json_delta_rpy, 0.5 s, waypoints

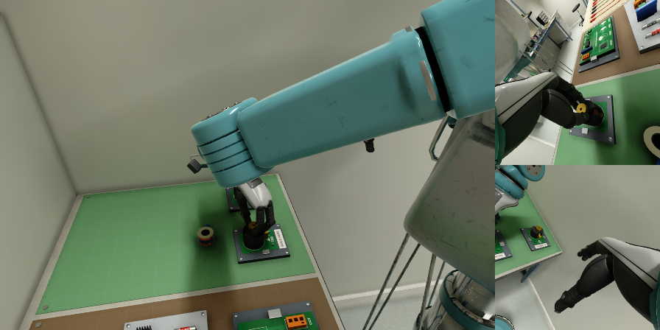R 346 26 1082, 0 0 -100, 100 0 0, 96, tips 15 -12 123, 21 106 124, 4 106 125. L 370 271 920, 0 -1 -100, 98 19 0, 15, tips 15 -29 124, 24 -60 126, 6 -59 125. Base. Camera -52 565 1434, 69 -45 -56, -56 -83 -1

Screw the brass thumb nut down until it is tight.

{"right": {"position": {"x": -0.4, "y": 0.2, "z": 0.3}}, "left": {"position": {"x": 0.3, "y": -0.3, "z": 0.1}, "rotation": {"roll": 0.0, "pitch": -0.1, "yaw": -35.6}, "grip": 0.00, "thumb": {"thumb_x": 1.3, "thumb_y": -14.6, "thumb_z": -4.3}, "index": {"index_x": -2.5, "index_y": 9.4, "index_z": -3.2}, "middle": {"middle_x": -0.2, "middle_y": 6.5, "middle_z": -2.7}}, "base": {"forward": 0.2, "left": 0.0, "turn_left": 0.0}}
